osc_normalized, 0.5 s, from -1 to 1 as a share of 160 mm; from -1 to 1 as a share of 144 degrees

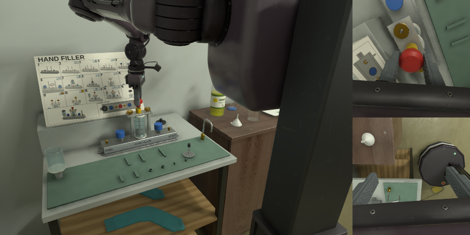R 419 -332 362, -1 0 -100, -96 -26 1, 110. L 556 242 207, 0 0 -100, -93 36 0, 36. Camera -404 382 531, 88 -28 -39, -31 -95 1

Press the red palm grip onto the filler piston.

[0.003, 0.001, -0.001, 0.000, 0.000, 0.000, -1.00, 0.002, 0.001, 0.019, 0.000, 0.000, 0.000, 0.12]
